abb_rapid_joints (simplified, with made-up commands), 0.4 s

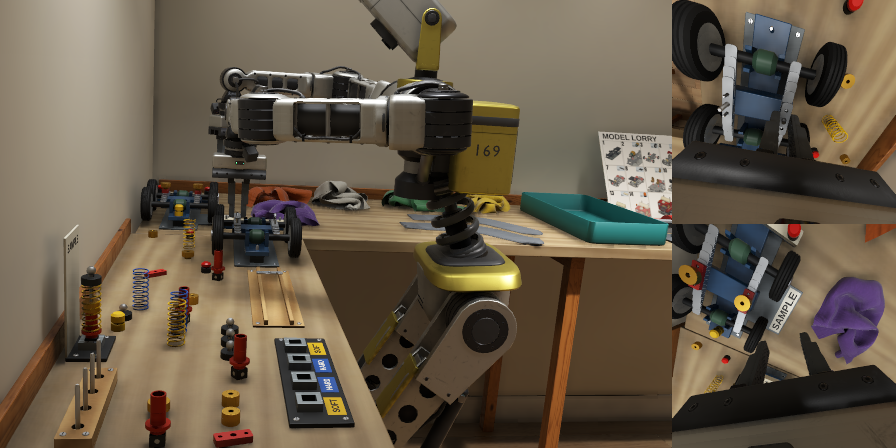R joints 112 74 -111 88 -84 90 -124, 430 -460 151, 0 0 -100, -68 -73 0, 44. L joints 86 -16 -91 67 -93 89 -2, 387 -159 90, 0 0 -100, 100 9 0, 13. Torso joints 372. Base. Camera 291 1311 384, -8 -98 -21, -100 6 7
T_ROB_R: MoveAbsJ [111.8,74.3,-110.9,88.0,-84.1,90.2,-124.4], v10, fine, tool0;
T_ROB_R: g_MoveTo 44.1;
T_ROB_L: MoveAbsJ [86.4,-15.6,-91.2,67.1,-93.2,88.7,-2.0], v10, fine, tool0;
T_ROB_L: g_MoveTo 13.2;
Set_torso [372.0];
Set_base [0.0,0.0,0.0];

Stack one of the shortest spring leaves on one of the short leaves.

T_ROB_L: MoveAbsJ [85.3,-15.5,-92.2,67.1,-93.9,87.6,-1.9], v30, fine, tool0;
T_ROB_L: g_MoveTo 0.2;
